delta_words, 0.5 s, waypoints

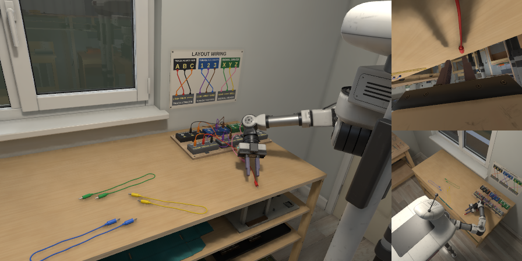R 270 572 883, 0 64 -77, 100 0 1, 26. Base. Camera 616, 3 41 91, 100 -7 0

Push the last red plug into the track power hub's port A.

R right 15 down 31 near 12 ccw 1 B500500500
